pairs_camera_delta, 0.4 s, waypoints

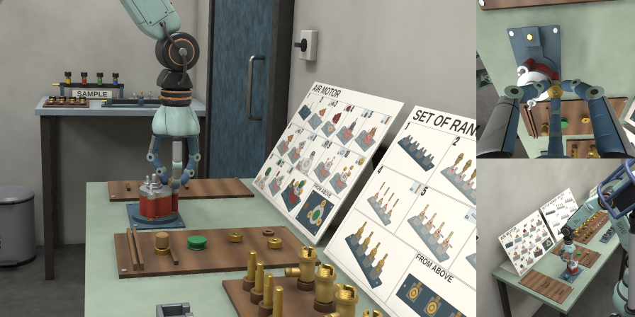R -126 41 1124, -4 97 22, 94 11 -31, 22, tips 0 -19 147, 16 9 147, -16 9 147. Base. Camera 364, 4 -98 -22

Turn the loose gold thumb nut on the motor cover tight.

position x=+0 y=+2 z=+0 rotation rx=-0.4 ry=+7.8 rz=+1.8 grip=-18 thumb thumb_x=+0 thumb_y=+21 thumb_z=-12 index index_x=-24 index_y=-15 index_z=-17 middle middle_x=+26 middle_y=-15 middle_z=-18 | base forward=+0 left=+0 turn_left=+0.0
